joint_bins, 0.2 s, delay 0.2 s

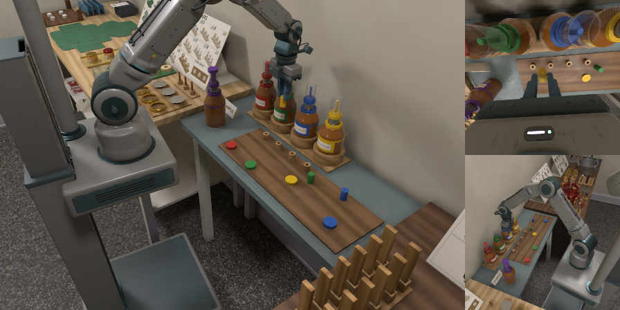R joints 12 40 21 93 -18 50 9, 613 31 206, 1 0 -100, 13 -99 0, 20. Torso joints 553. Base. Camera -25 -903 816, 34 72 -61, 90 -44 -2

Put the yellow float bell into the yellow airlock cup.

138 132 132 104 127 148 116 0 128 128 128 128
